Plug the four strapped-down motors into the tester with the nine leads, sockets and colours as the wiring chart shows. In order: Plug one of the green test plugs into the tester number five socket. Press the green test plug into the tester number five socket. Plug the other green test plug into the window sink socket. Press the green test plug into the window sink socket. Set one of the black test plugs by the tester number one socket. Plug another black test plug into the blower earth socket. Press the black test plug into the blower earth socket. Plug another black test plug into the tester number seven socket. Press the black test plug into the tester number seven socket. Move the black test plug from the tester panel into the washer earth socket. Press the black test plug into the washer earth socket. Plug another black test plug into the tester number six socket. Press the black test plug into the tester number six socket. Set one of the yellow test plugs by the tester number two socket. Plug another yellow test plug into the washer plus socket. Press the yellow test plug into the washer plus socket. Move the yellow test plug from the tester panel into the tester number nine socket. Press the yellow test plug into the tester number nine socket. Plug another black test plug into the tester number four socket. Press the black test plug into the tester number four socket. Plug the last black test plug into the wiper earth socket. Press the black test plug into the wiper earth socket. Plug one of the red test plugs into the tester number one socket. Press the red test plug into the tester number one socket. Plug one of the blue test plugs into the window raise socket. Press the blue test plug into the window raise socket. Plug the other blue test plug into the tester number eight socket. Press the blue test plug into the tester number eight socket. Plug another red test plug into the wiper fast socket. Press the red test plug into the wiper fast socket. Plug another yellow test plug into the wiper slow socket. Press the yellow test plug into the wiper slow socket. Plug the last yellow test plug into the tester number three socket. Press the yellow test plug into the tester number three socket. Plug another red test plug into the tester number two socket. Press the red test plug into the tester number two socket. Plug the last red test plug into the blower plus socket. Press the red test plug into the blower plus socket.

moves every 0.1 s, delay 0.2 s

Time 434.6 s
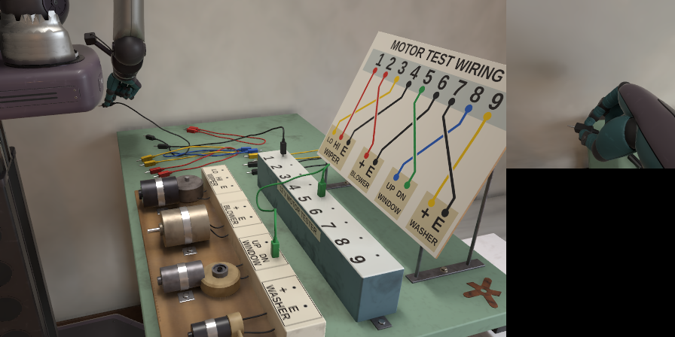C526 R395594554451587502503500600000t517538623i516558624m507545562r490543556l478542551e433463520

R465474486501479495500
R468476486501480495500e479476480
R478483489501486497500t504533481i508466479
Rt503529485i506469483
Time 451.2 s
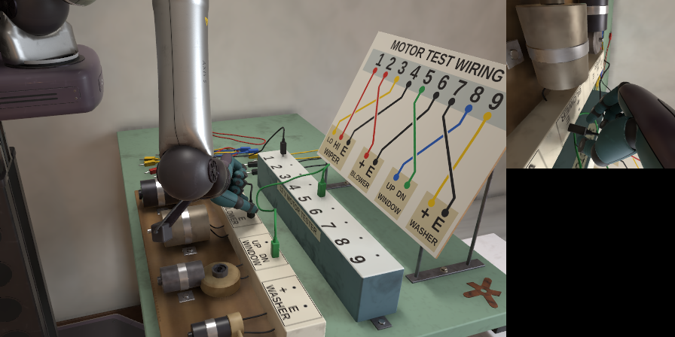C526 R497603427568564536453500588011t517529624i515566624m506544574r490540566l478539559e473489423

R471462491498503505500
R473449499495506510500
R478441512493508514500
R482439523493510516500
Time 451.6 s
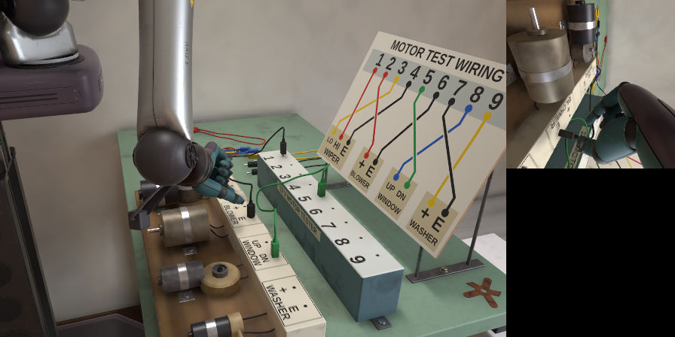C526 R488593424565568532456500590009t516530625i515564625m506544574r490540566l478539560e469478426

R484443534494511517500
R484449542494511518500
R482460551495510518500
R479469557495510518500
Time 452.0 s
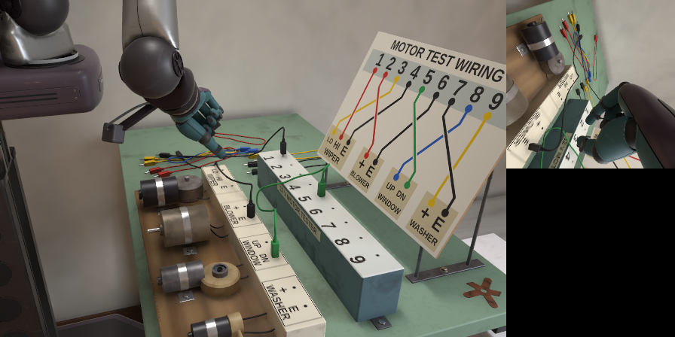C526 R482574433554582518468500595009t516530625i515564625m506544574r490540566l478539560e458456446

R478478561496510518500
R477484562496511518500
R477490563497511519500
R477493563497511519500
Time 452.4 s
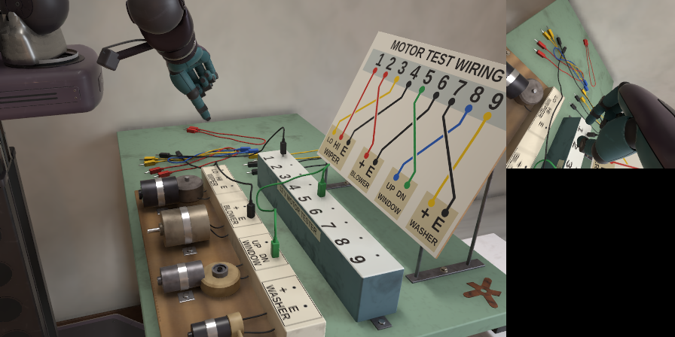C526 R475565452537593508479500598009t516530625i515564625m506544574r490540566l478539560e441443463

R477497563498511519500
R477499562499511519500
R477503562500511519500
R478507561500511519500
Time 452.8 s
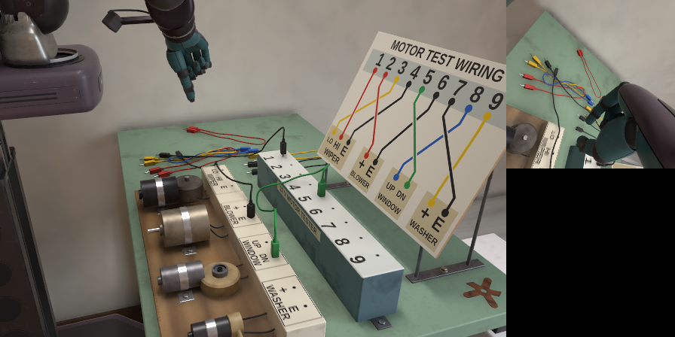C526 R466564474516599501492500600009t516530625i515564625m506544574r490540566l478539560e426437471

R478513560501511518500
R479519558501511518500
R480527555502511518500
R482535550503511519500
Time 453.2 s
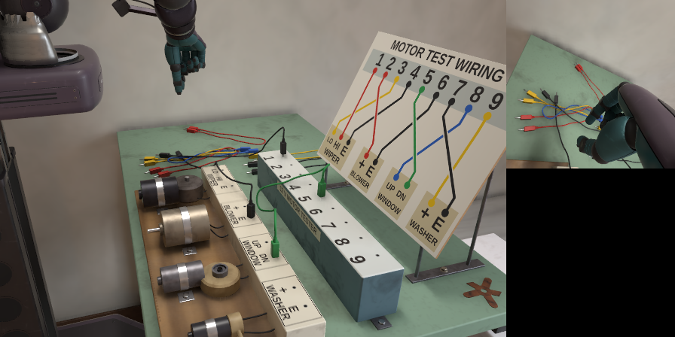C526 R458568494494600500505500600009t516530625i515564625m506544574r490540566l478539560e426438477

R486545542503511519500
R489554534504511518500
R492560526505511518500
R494563520505511518500
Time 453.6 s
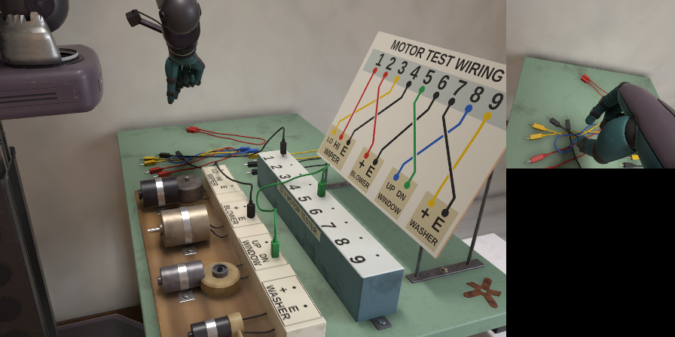C526 R451582510472596504517501599009t516530625i515564625m506544574r490540566l478539560e443449490

R495561515506511517500
R496558512506510515500
R497551507505509512500e544566506
R499542504504507510500e533556502
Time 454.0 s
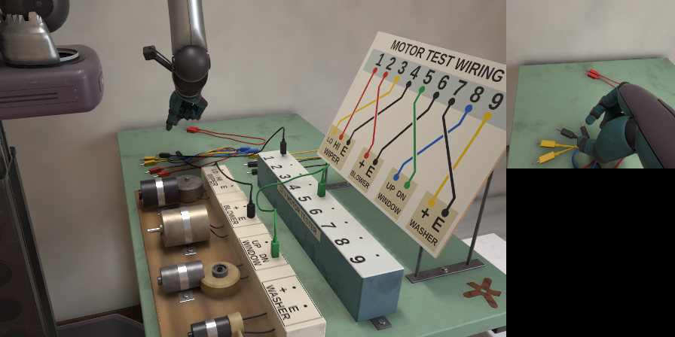C526 R449602517453587513529501596009t516530625i515564625m506544574r490540566l478539560e465473498

R499526501503505506500e520536500
hold
R499503499
hold
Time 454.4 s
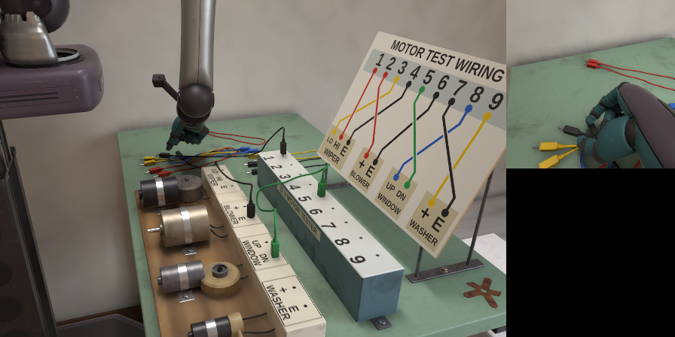C526 R448613519447582520535500594009t516530625i515564625m506544574r490540566l478539560e474487498

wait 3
R500500499
R500500498
hold
R500500498
hold
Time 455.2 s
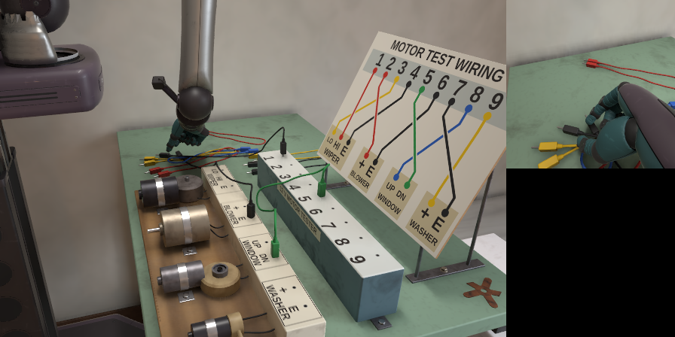C526 R448613519447582520535500594009t516530625i515564625m506544574r490540566l478539560e474487498

hold
R492506505500499499500
R485512511499499497500
R482518512498499496500
R485519509
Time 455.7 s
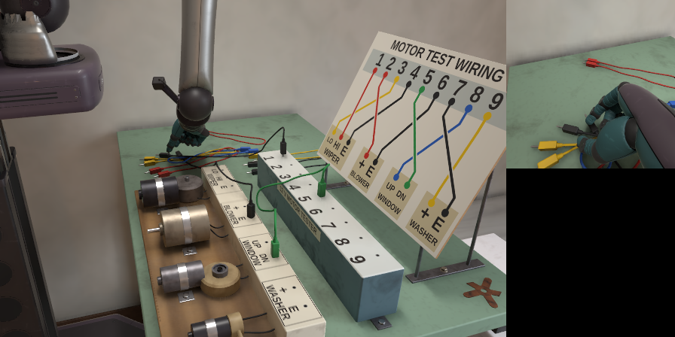C526 R447614519447582520535500594009t516530625i515564625m506544574r490540566l478539560e474489499

R491517504499500498500
R496513501
R499508500
hold
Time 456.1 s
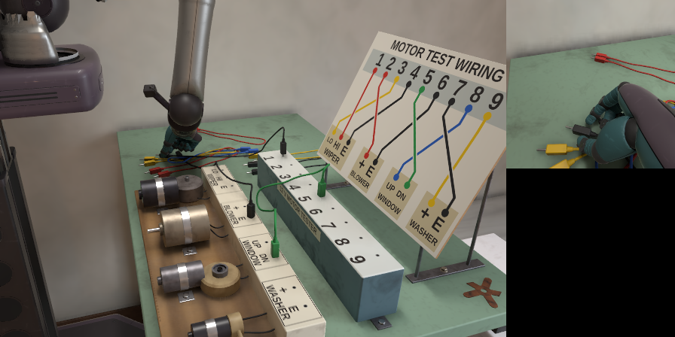C526 R443621522450585518534500594009t516530625i515564625m506544574r490540566l478539560e474494502

Rt498500500
hold
R498505499t497500499
Rt496501499
Rt498505500i500496500
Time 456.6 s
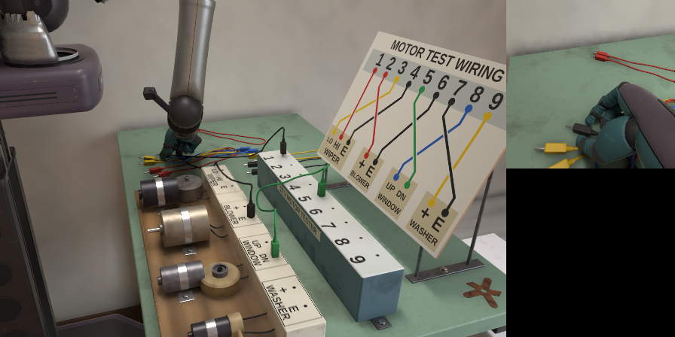C526 R443621523450585518534500594009t517530625i516563625m506544574r490540566l478539560e474494502

Rt498504500
Rt498505500
Rt498506500i500494500
Rt498506500
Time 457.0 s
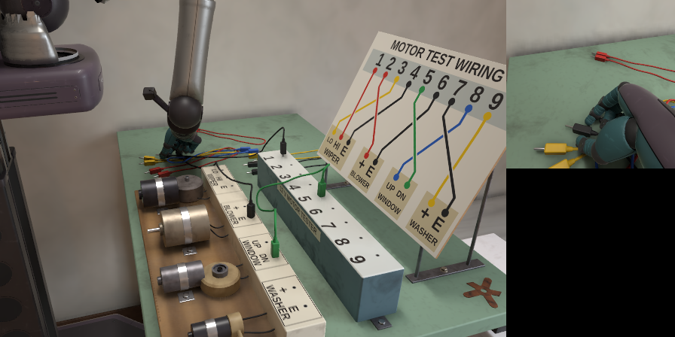C526 R443621523450585519534500594008t517530625i516563626m506544574r490540566l478539560e475494502

Rt498507500i500494500
Rt499518494i502482494m500500499r500501499l501501499
Rt500524491i504475490m500500497r500500497l501501497
Rt500516494i503482493
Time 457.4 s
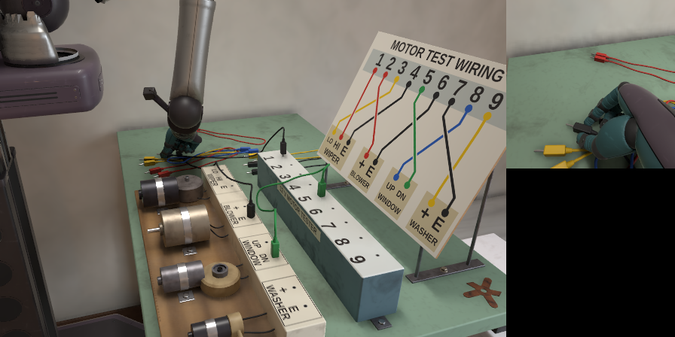C526 R443621523450585519535499594002t517535625i516560627m506544574r490540566l478539560e475494502

Rt500512496i503484495m500500497r500500497l501500497
Rt500510497i502486496m500500497r500500497l501500498
Rt499509497i501488496m500500497l500500498
Rt499507498i501489497m500500497r500500497l500500498
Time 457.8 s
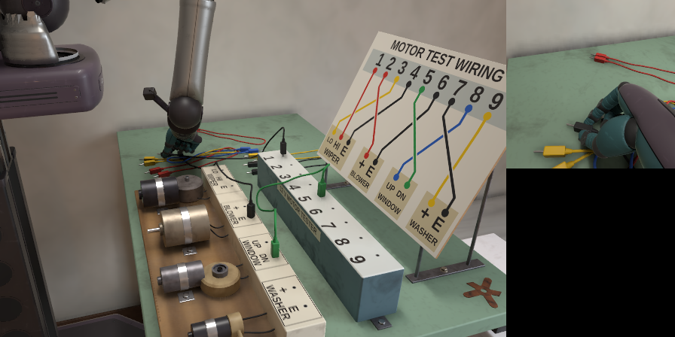C526 R443621523450585520535499594000t517538624i516559626m506544571r490540562l479540556e475495502

Rt499506498i501491497m500500497l500500498
Rt499504499i501492498r500501499l500501499
Rt499505498i501491497m501500500l500501501
Rt500511496i502486495m500500501
Rt500517494i503480493m500500499r500501499l500500499
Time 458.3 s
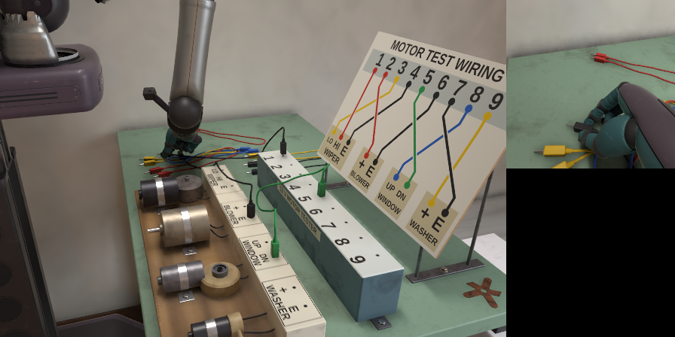C526 R443621523450585520535499594000t516537625i516559627m506544567r490540559l479540554e475495502

Rt500518493i503479492m500500497r500501498l500501498
hold
Rm500501497r500501498l500501498
hold
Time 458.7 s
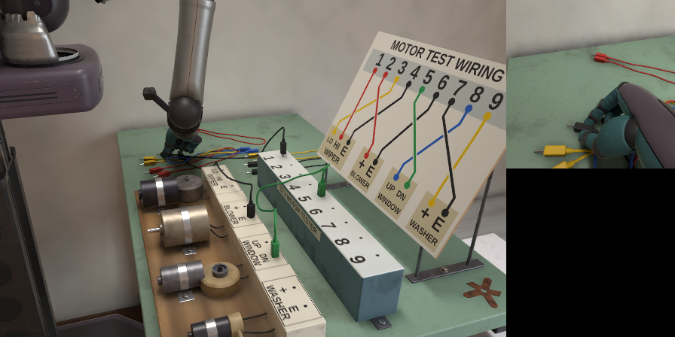C526 R443621523450585520535499594000t516538624i516559626m507544565r490542558l478541553e475495502

hold
Rm500500499r499501499
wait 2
R499488495498499498500
R501470492497498496500
R505450490496496491500
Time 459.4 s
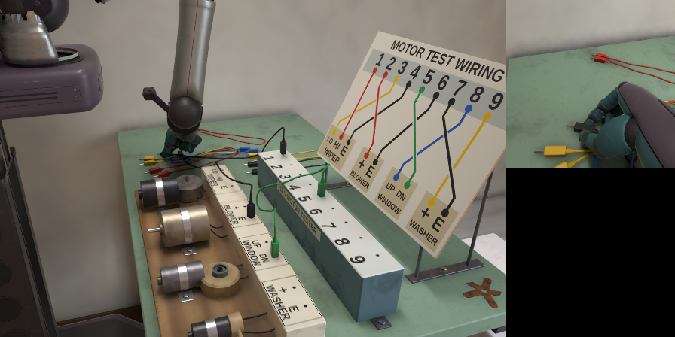C526 R443621523451585519534499594000t516538624i516559626m507545563r489543556l478542551e474494502

R509439486495494487500t501516494i503481493e458424493
R513437481495493484500t502518494i504480492e449421488
R516438477495492484500
R520443472495492484500
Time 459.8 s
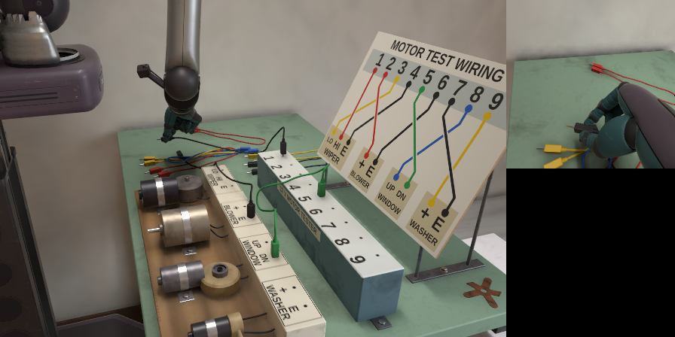C526 R446602518462592512529500596000t515537624i516559626m507545563r489543556l478542551e462471500

R524448466496492483500
R529457460496493483500
R533465456496493483500t505518493
R536473452496493483500
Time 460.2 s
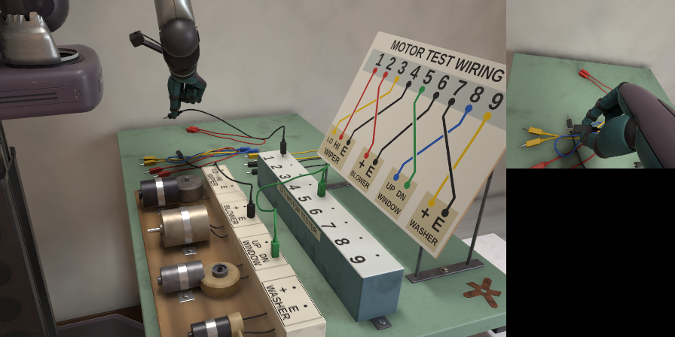C526 R455584508480598505520499598000t514537624i519558626m507545563r489543556l478542551e445450489

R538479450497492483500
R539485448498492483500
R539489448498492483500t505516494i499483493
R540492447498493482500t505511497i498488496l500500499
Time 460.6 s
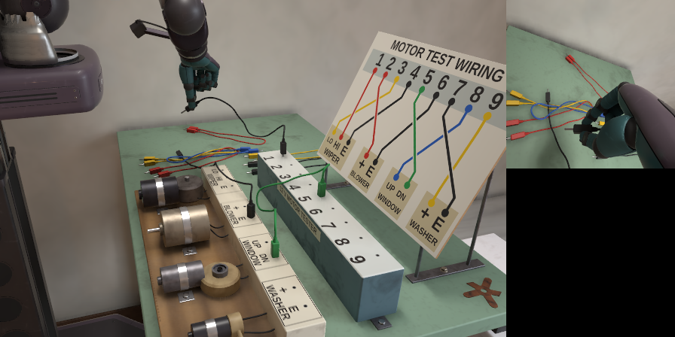C526 R469576491500600501511499599000t515537624i519558626m507545563r489543556l478542551e440445481

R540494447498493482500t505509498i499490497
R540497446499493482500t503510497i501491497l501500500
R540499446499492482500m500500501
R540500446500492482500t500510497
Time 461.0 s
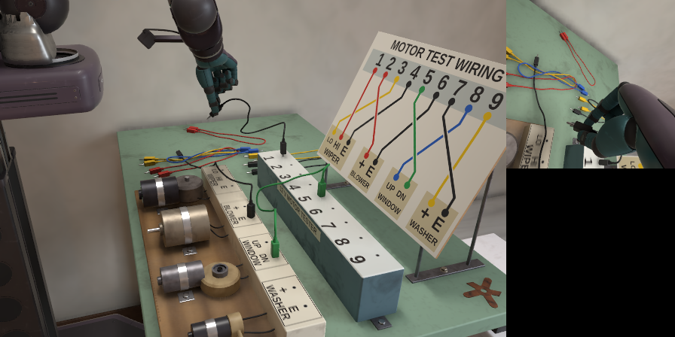C526 R484574474521598500503500600000t518537625i516559626m507545563r489543556l478542551e445446474

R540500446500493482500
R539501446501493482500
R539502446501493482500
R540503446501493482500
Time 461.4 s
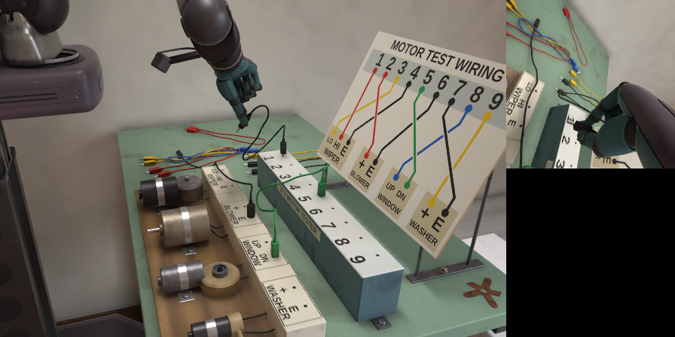C526 R499574456541591503493500600000t518537625i516559626m507545563r489543556l478542551e455452465

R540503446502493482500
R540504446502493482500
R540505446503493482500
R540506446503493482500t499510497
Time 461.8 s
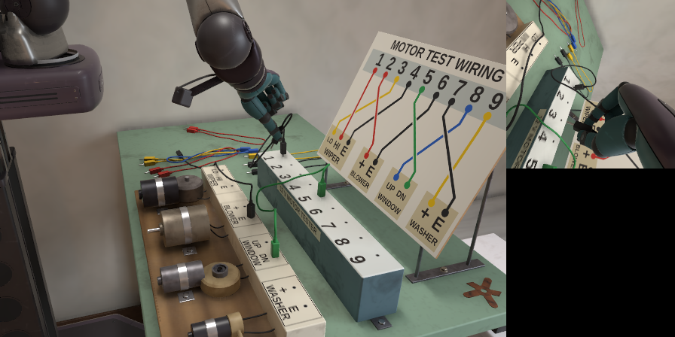C526 R514575437558581509485500599000t518537625i516559626m507545563r489543556l478542551e465462452

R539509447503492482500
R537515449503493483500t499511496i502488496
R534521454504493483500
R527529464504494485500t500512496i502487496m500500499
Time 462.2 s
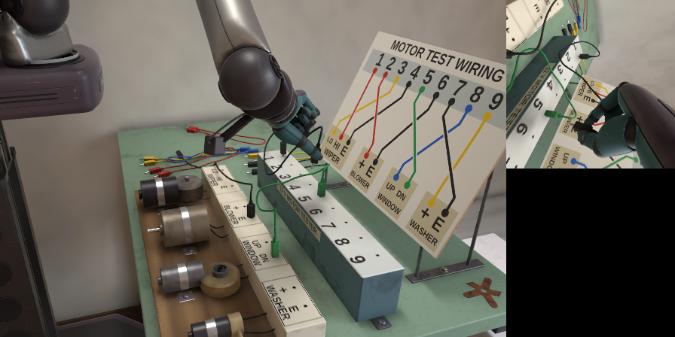C526 R528577420572567518476500597000t517537625i516559626m507545563r489543556l478542551e472476436

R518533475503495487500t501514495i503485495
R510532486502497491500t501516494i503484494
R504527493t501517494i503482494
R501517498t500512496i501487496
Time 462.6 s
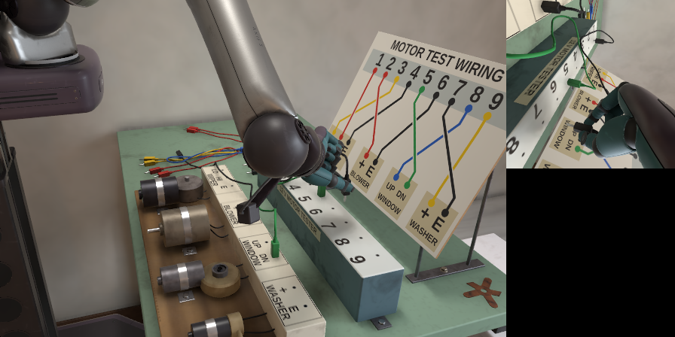C526 R537587410580555526469500595000t516537624i516559626m507545563r489543556l478542551e475494423

Rt501509497i501490497
R499502500t501509497
Rm500500501
hold
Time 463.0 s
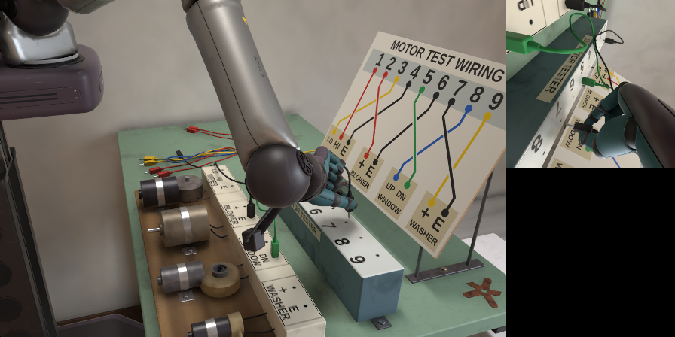C526 R537592409580553526469500595000t516537625i516559626m507545563r489543556l478542551e475498422

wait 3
R498498502
hold
hold
R499499501
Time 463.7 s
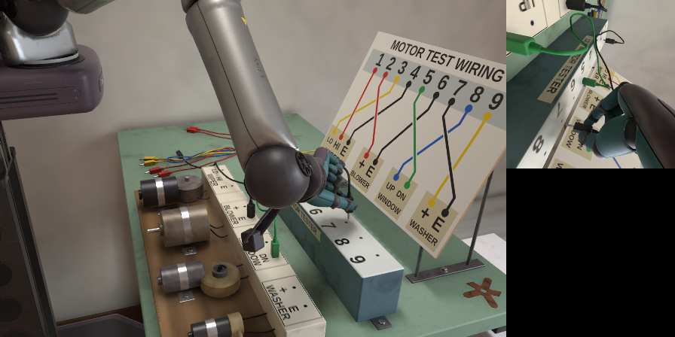C526 R537592409580553526469500595000t516537625i516559626m507545563r489543556l478542551e475498422

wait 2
R499501501501500503500
R499503501502500506500
R499504500
R499504500
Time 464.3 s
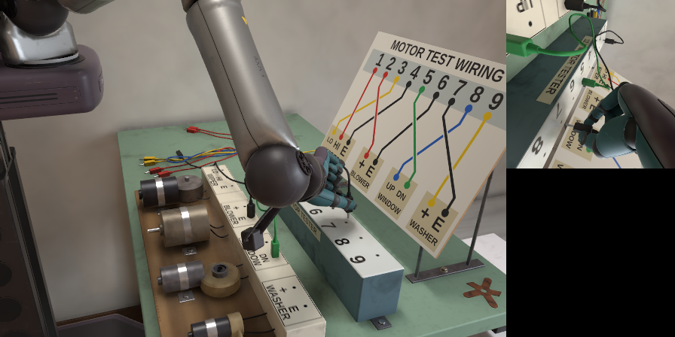C526 R537592409579555527469498595000t516537625i516559626m507545563r489543556l478542551e476498422

R499504500
R499504501
R499504501
hold
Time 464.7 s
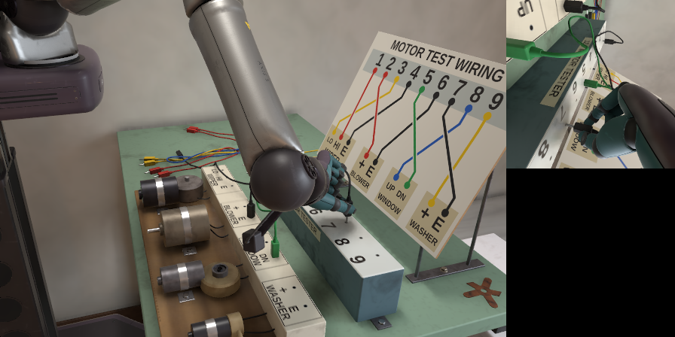C526 R537594409577557527469497595000t516537625i516559626m507545563r489543556l478542551e476500421

hold
Rt501511497i501489497
Rt502513496i502487496
Rt502514495i503485495
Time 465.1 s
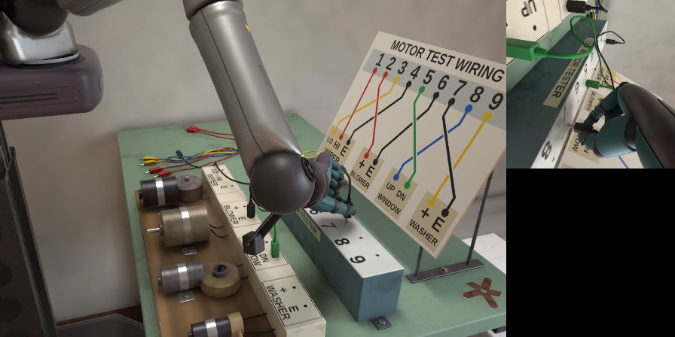C526 R537595409578557527469497595000t516537624i516559626m507545563r489543556l478542551e476500421

R499499500t503520492i504479491
Rt504525489i505473488
Rt503526488i504472487m500500499
R498500499t503523491i504476490
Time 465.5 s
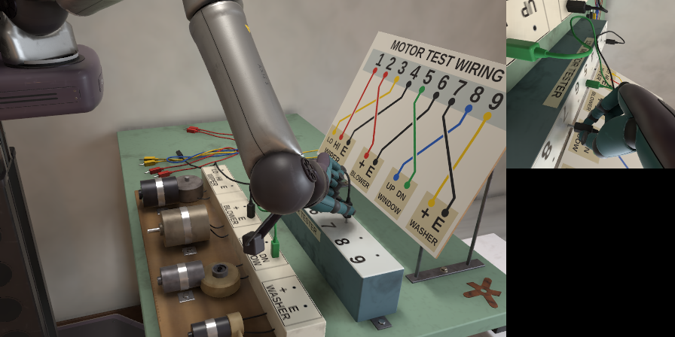C526 R537595409577557527469497595000t516538624i517559626m507545563r489543556l478542551e476501421

R498501499t502515494i503483494
Rt501513496i502486496
R499502500t502514495i503485495
R499503501t502516494i503481493
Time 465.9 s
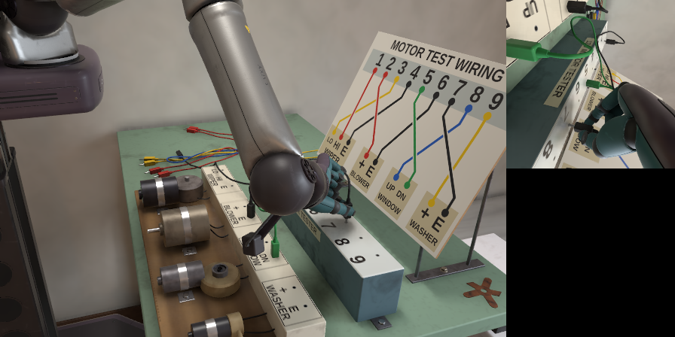C526 R537595409578557527469497595000t516538624i516559627m507545563r489543556l478542551e476501421

R499504501t503519493i504478492
R499504500t503521491i504476490
R499504500t504524490i505474489
Rt504526489i504472487
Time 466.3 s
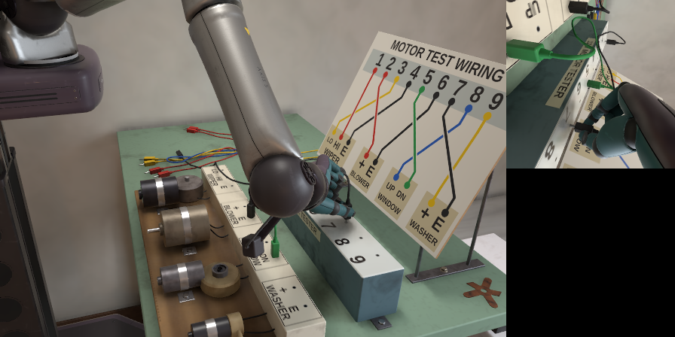C526 R537596409578557527469496595000t516538624i517559627m507545563r489543556l478542551e476502421

hold
hold
R499500501t502513495i502485495
Rt500500499i500501500
Rt500498500i500502500
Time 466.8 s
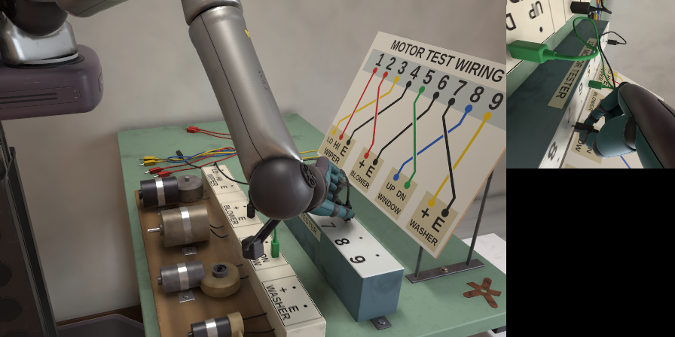C526 R537596409578557527469497595000t516538624i516559626m507545563r489543556l478542551e476502421

R499498501t500496500i499504500
R500493502t500495500i499504499m500500502r500499502l500499501
R500487502t500495500i500503499m500497504r500500504l500500503
R500485503t500498500i500500499m500499507r500499504l500499503
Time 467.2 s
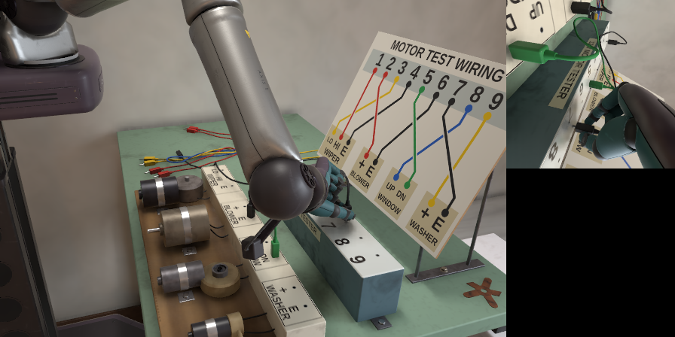C526 R537596409577557527469497595003t515535624i515562627m507545563r489543556l478542551e476501421

R499487503m500500504r501497504l501498506
R499491502i500498500m500500503r501498504
Rm499501504r500499505l500500503
Rl500500502
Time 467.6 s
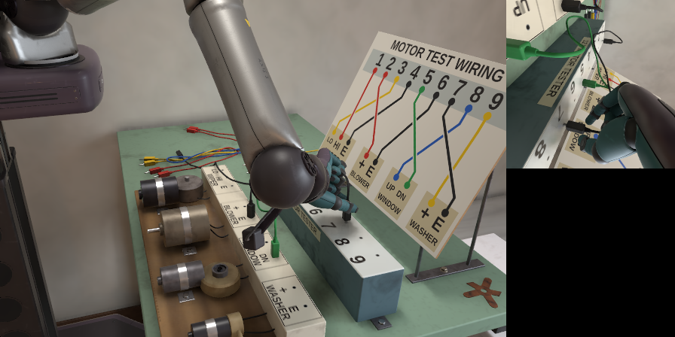C526 R537592410578557527469497595006t515532624i515563626m507543568r490540561l478540556e476498422

Rm499501504
Rm500500502r500500501
Rm500500502
Rt500504500i501494500l501500501
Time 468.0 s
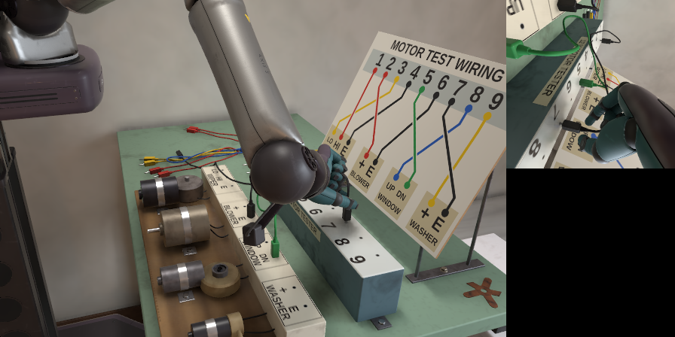C526 R537592410577557527469497595006t515532624i515562626m506544573r490540566l478539559e476498422

Rm500500501
Rt500504500i501494500
Rt500504500i501494499
Rt500504500i501494499
Rt500504500i500497500
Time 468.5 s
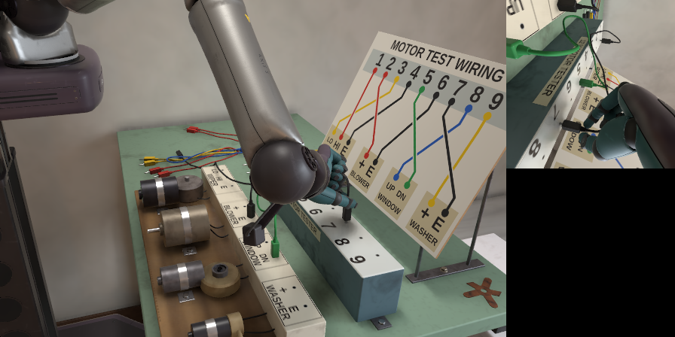C526 R537592410577557527469497595000t515536624i516556626m506544574r490540566l479539560e476498422

Rt501505498i501493498m500500499l500500499
Rt501513496i502486495m500500497r500500497l500500497
Rt502519493i504480492
Ri503481492m500500497r500500497
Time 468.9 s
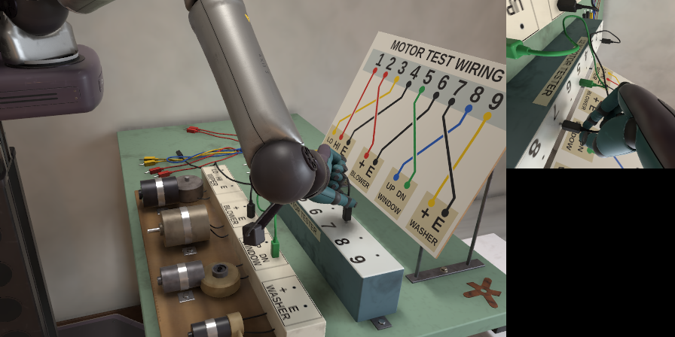C526 R537592410577557527469497595000t515537624i516554626m506544574r490540566l479539559e476498422

Rm500500497r500500497l501501498
R499500501m500500497l501501498
R499502500m500500497r500500497l501501498
R499505500m500500497r500500497l500500498
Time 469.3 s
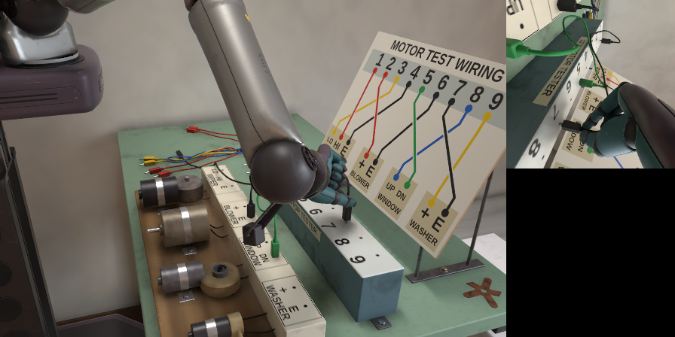C526 R537591410578557527469497595000t515539624i518553626m506544570r490540562l479540556e476498422

R499507499
R499509499m500500497r500501497l500500498
R499510498
R499511498t503517494m500500497l500501498
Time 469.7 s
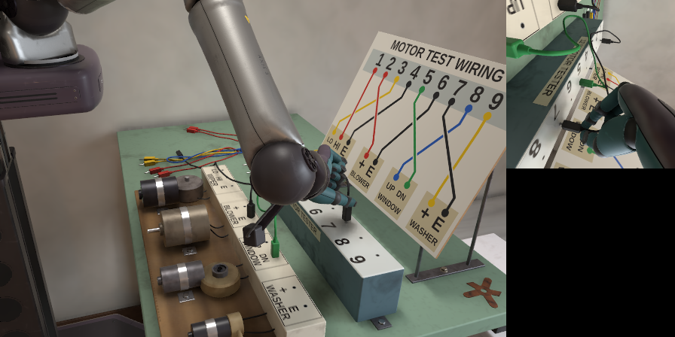C526 R537592410578557527469497595000t514539624i519554626m506544567r490540559l479540554e476499422

R499512499
R499510499m500501498r499501499
R499511499
hold
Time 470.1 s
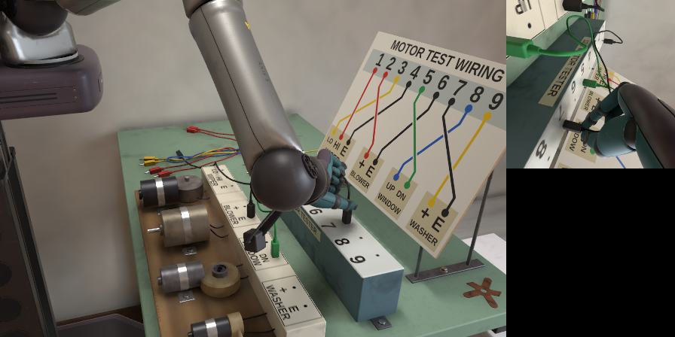C526 R537594410578556528469496595000t513539624i518554626m506544563r490541557l478541552e476500421

Rr500502499
R499510499
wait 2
R499506500t504515495i501483493m500500501r500500501
R499502501t503505498i500493497m500499505r500499502l500500502
R499499501t503495500i498506499m500498508r500499505l500499503
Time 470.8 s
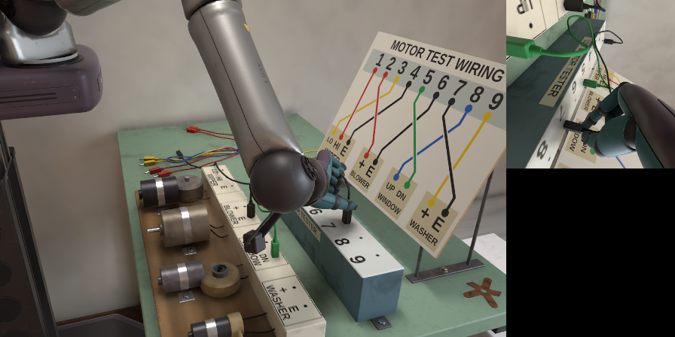C526 R537594410578556528469496595000t512539624i517554626m506545563r490543556l478541551e476501421

R499497501t504491500i499510499m500499506r500498505l501498505
R499497501t503491500i498511499r500499504l500499504
R499497501500500500500i499508500m500500502
R498497500t500498500i500503500m500500502r500500502l500500502
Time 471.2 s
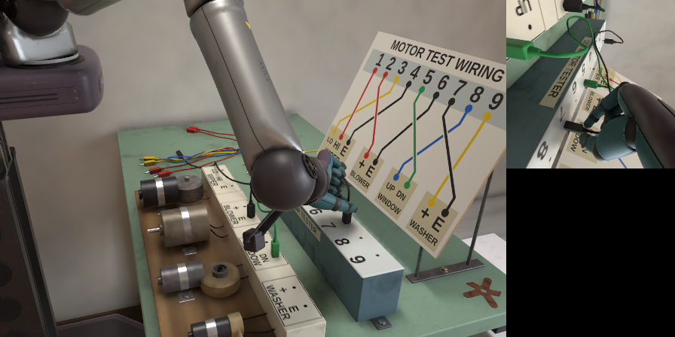C526 R537594410577557527469496595006t515531624i515562625m506543570r490541561l478540556e476499422

R496497499i500500501m500500502r500500502
R486490496m500500502r500500502l501500502
R474481495m500500502r500500502
R467472504m500500502
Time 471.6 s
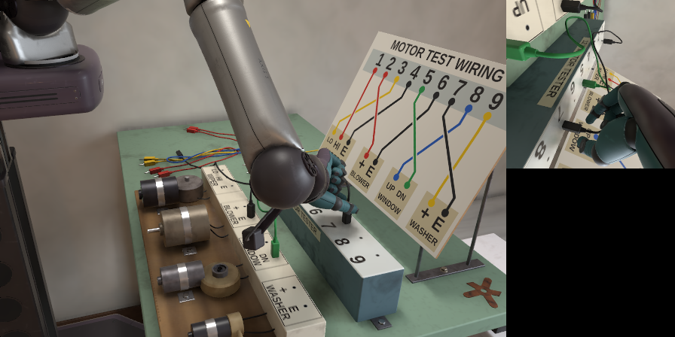C526 R536593409577557527469496595010t515529624i515565626m506543572r490541564l478540558e476498422

R466469518499500501500l500499501
R471476537r500499501
R474485551499500502500
R476494558499500502500
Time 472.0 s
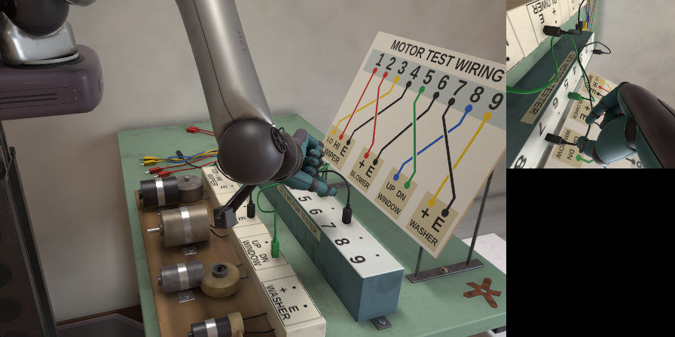C526 R526583414577558526470497595010t515529624i515564626m506543574r490541565l478539560e473485427

R478497561499499502500
R479500562499499502500
R479501562499499502500
R480503563498500502500
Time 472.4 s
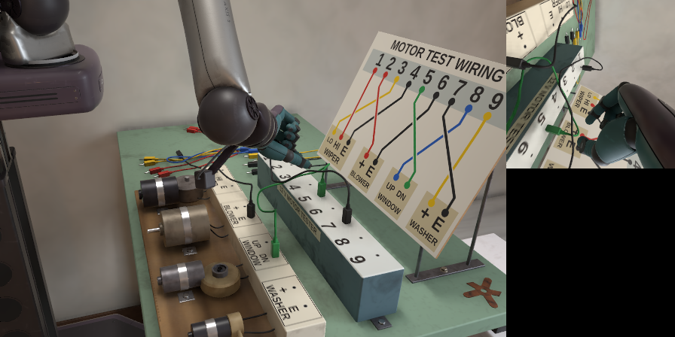C526 R518582434576560526470498595010t515529624i515564626m506543574r490540566l478539560e472475438

R481504562498500502500
R482506562
R483509561499499502500
R486514557499499502500
